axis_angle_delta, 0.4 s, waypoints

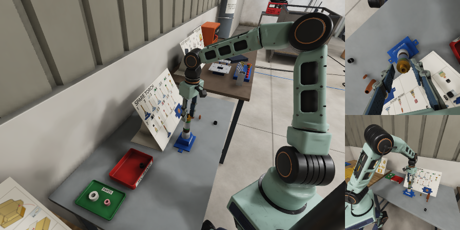R 491 82 187, 0 0 -100, -27 96 0, 44. Base. Camera -54 491 721, 68 -40 -62, -49 -87 3

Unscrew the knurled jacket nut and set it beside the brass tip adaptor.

position: 0.0 0.1 -0.1; rotation: 0.01 0.00 -1.00 51.7
base: 0.0 0.0 0.0
